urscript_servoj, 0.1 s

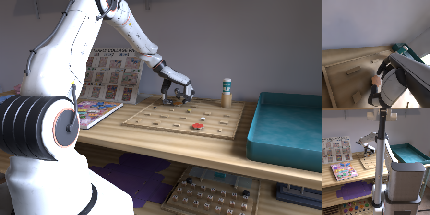R joints -27 40 79 -61 63 75, 744 225 13, 1 0 -100, 76 -64 0, 24, tips 24 35 155, 24 99 157, 9 62 105, -14 57 94, -30 55 85. Torso joints 401. Base. Camera -88 -465 353, 69 66 -31, 68 -73 -4
servoj([-0.4779, 0.7000, 1.3704, -1.0567, 1.1009, 1.3043])
rq_move(209)
set_thumb([0.024, 0.035, 0.155])
set_index([0.024, 0.099, 0.157])
set_middle([0.009, 0.062, 0.105])
set_ring([-0.014, 0.057, 0.094])
set_little([-0.030, 0.055, 0.085])
set_torso([0.401])
set_base([0.000, 0.000, 0.0000])

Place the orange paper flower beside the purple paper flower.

servoj([-0.4778, 0.6993, 1.3711, -1.0571, 1.1003, 1.3058])
rq_move(215)
set_thumb([0.024, 0.039, 0.155])
set_index([0.024, 0.096, 0.157])
set_ring([-0.014, 0.057, 0.093])
set_little([-0.031, 0.056, 0.084])
